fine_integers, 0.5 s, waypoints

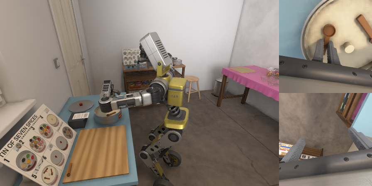R 330 -340 1077, 0 0 -100, 53 85 0, 110. L 451 136 869, 0 0 -100, -2 100 0, 11. Base. Camera -204 1027 1508, 36 -83 -43, -92 -38 -4
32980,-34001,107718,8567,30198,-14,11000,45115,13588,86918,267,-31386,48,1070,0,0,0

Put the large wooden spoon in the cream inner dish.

32980,-33988,107705,8566,30198,-16,11000,45114,13588,86918,266,-31384,48,2970,1,0,0
